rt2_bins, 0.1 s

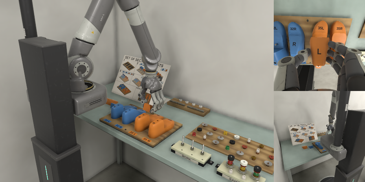R 399 -157 125, -1 -2 -100, -1 -100 2, 52, tips 0 -38 175, 30 35 178, 0 37 178, -30 35 178. Base. Camera -545 -892 709, 69 61 -38, 66 -75 1

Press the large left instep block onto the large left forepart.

0 128 128 128 128 128 128 194 128 128 128 128 128 128 128 128 128 128 128 128 128 128 128
